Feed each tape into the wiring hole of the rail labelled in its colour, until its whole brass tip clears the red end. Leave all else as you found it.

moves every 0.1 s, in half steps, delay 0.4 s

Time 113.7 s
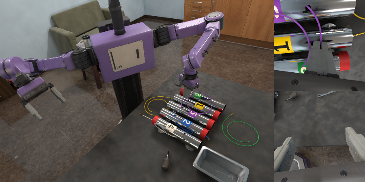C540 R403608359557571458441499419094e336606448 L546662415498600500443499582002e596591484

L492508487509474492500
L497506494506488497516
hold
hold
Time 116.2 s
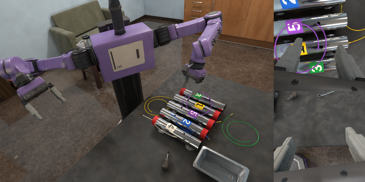C540 R403608359557570458441500419094e336606448 L546644408478597487449500586062e596591490

L509502506500518500500
L521504512500536500500
L530508519500552500500
L541510523500566500500
L546512526500576500500
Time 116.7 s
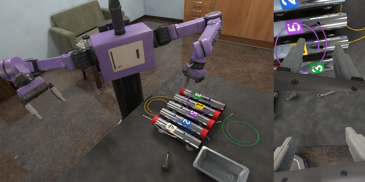C540 R403608359557571458441500419094e336606448 L547644408478597487451500587038e596591490

L547512526502578498500
L546514526502578498500
L539522523502568498500
L530532519500554500500
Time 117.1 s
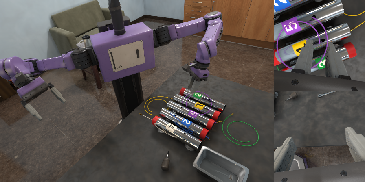C540 R403608359557571458441500419094e336606448 L551645410475597494476500597026e596592492

L519542513500536500500
L508548509
L499544504
L496536503500502498474
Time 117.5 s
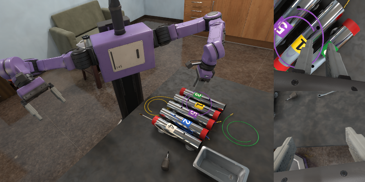C540 R403608359557571458441500419094e336606448 L558648414475597504516500599026e596593492

hold
hold
L500504500500500500500
hold
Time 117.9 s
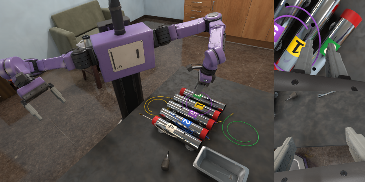C540 R403608359557571458441500419094e336606448 L559655416476597507527500596026e597594492

L496500499499494496500
L489500498498486490500
L479498496497472482500
L471500495497460472500
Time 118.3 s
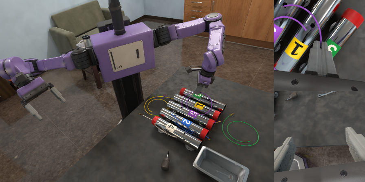C540 R403608359557571458441500419094e336606448 L559657416476597507527500596002e597594492

L464500492498450466500e496486466
L459504489499442460500
L457506486501436459500
L459510485503434461500
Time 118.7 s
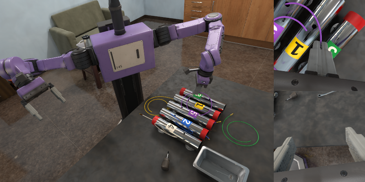C540 R403608359557571458441500419094e336606448 L557657415481598504519499598002e597594492

L461512485506434464500
L467514486506440468500
L473512489506450477500
L482508491505464483500
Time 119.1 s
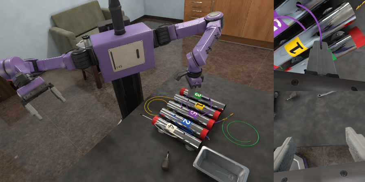C540 R403608359557571458441499419094e336606448 L552657414499600502493498600002e596591485

L489506496504478489500
L494502499503488495540
L498502500502496498540
L500500500500498500530
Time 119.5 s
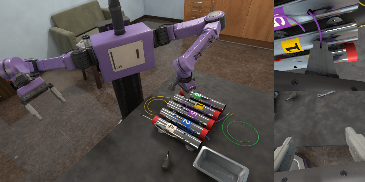C540 R403608359557571458441500419094e336606448 L546659412516598508458500591002e591585470

hold
L500498500
L498492500
L498482498
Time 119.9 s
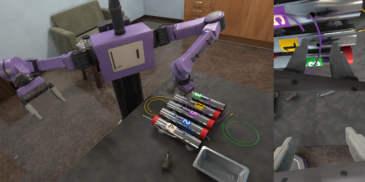C540 R403608359557571458441500419094e336606448 L545660411519598511452500588047e589584466

L497462496498500502500
L502444491497496505500
L517432483492488512500
L536428473486478521500
L558436461477466531500
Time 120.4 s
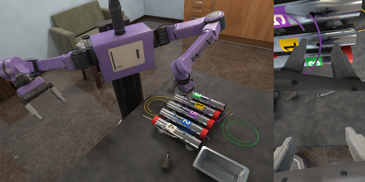C540 R403608359557571458441500419094e336606448 L545659411519598510452500588047e589584466

L578446449468456538500
L587460445465452541500
L587472445463452539468
L573482456469460532500
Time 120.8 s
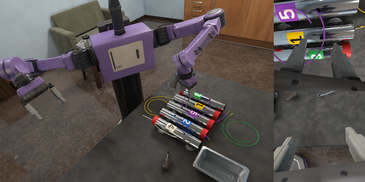C540 R403608359557570458441500419094e336606448 L547650409514599508448501585047e590582470

L555488465476470523500
L533492480484482513500
hold
hold
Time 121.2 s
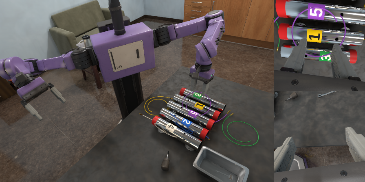C540 R403608359557570458441500419094e336606448 L557643402495600494431501573047e595589483

hold
hold
hold
hold
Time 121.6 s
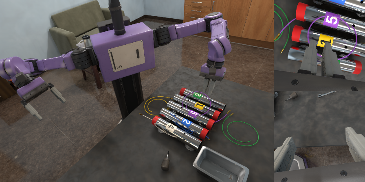C540 R403608359557570458441500419094e336606448 L565641397485597480421500561015e596592489

L502504512506500497500
L507510527511500494500
L514520556520500486500
L520528578527500481500
L520542586529500478500
L517552578527500479500
